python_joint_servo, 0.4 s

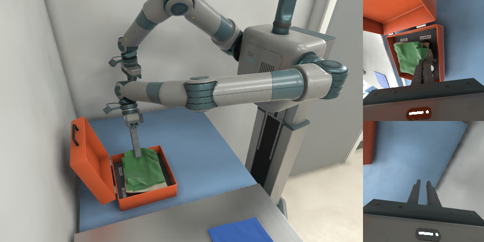R joints 126 -16 137 112 64 49 106, 539 -385 167, 0 0 -100, 4 -100 0, 21. L joints 89 -16 -108 54 -95 100 -120, 649 -74 86, 8 49 -87, -15 -86 -49, 3. Torso joints 749. Base. Camera 868 632 749, -42 -71 -57, -86 50 2
right.servo_j([2.194, -0.279, 2.384, 1.961, 1.112, 0.855, 1.847])
right.gripper.move(0.021)
left.servo_j([1.554, -0.273, -1.893, 0.947, -1.658, 1.749, -2.103])
left.gripper.move(0.003)
torso.move(0.749)
base.move(0.000, 0.000, 0.000)

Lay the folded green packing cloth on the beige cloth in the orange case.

left.servo_j([1.552, -0.281, -1.897, 0.937, -1.660, 1.753, -2.106])
left.gripper.move(0.002)
